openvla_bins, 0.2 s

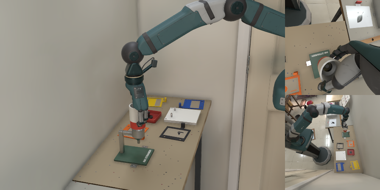R -17 63 1274, -15 52 84, 27 84 -47, 72, tips 15 2 124, 24 89 125, 7 90 125. Camera 743, -4 -92 -39

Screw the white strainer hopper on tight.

127 128 128 131 208 162 152 128 128 128 128 128 128 128 128 128
